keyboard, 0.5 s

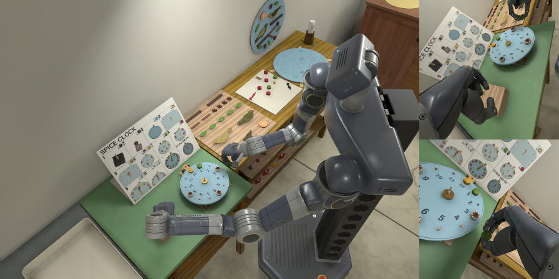R 15 1219 848, -1 100 1, -79 -1 62, 16, tips 15 30 124, 24 61 125, 6 62 125, -10 42 56, -22 42 51. L -216 1139 540, 0 100 0, 6 0 -100, 9, tips 17 -30 106, 18 -64 108, 7 -44 74, -10 -40 66, -21 -39 60. Base. Camera 1296, -5 77 63, 100 7 0

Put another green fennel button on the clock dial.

R> a28 s89 x15 ring 0 1 -1
